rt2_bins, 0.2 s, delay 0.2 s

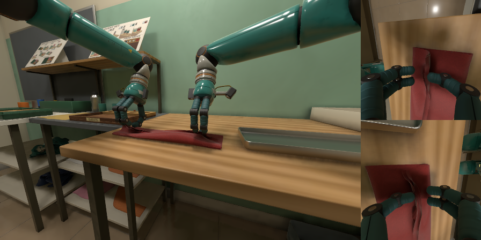R 488 77 25, -39 0 -92, -92 1 39, 21, tips 0 -20 130, 12 18 131, -12 19 131. L 492 313 26, -38 1 -92, 92 0 -38, 22, tips 0 20 129, 12 -19 130, -12 -19 131. Base. Camera 176 30 122, 93 31 -18, 32 -95 0

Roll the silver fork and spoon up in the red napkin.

0 139 128 128 128 101 128 212 128 128 128 128 128 128 128 128 128 139 128 128 128 100 128 211 128 128 128 128 128 128 128 128 128 128 128 128
